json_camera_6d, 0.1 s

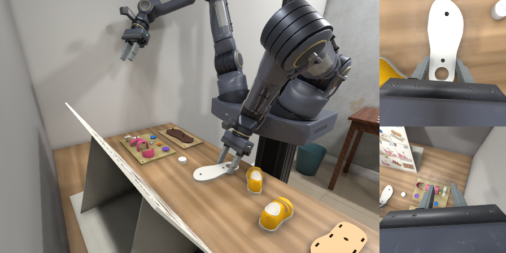R -255 -282 753, -33 93 -16, -84 -21 50, 35. L 129 143 671, -39 91 16, -43 -34 84, 55. Base. Camera 1173, 2 -93 -37
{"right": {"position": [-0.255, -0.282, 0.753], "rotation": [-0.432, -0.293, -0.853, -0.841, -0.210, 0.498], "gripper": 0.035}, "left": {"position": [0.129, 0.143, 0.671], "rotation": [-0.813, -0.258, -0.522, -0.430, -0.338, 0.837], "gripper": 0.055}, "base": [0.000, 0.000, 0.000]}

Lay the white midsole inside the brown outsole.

{"right": {"position": [-0.255, -0.283, 0.753], "rotation": [-0.432, -0.293, -0.853, -0.841, -0.210, 0.498], "gripper": 0.035}, "left": {"position": [0.129, 0.139, 0.670], "rotation": [-0.819, -0.261, -0.511, -0.418, -0.340, 0.843], "gripper": 0.045}, "base": [0.000, 0.000, 0.000]}
